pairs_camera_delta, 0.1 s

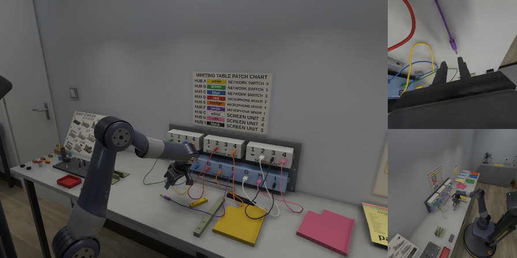R -112 261 1064, -41 72 57, -61 25 -75, 28. Base. Camera 640, -1 -96 -29

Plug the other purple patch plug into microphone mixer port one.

position x=-11 y=+10 z=-1 rotation rx=-0.1 ry=-2.7 rz=-0.8 | base forward=+0 left=+0 turn_left=+0.0
